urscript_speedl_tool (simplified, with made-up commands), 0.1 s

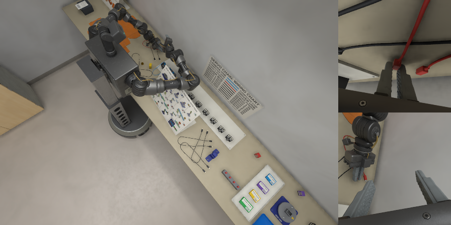R 43 1207 1063, -15 43 89, 27 -85 45, 72. L 20 1484 1183, 64 74 -19, 28 0 96, 10. Base. Camera 2284, 6 94 32, 100 -6 0

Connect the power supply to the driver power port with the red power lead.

right: speedl(in_tool([0.055, 0.102, -0.011, -0.03, 0.05, 0.08]), a=5)
right: rq_move(88)
left: speedl(in_tool([-0.131, -0.008, -0.142, 0.04, -0.09, -0.56]), a=5)
left: rq_move(255)
set_base([0.000, 0.000, 0.00])
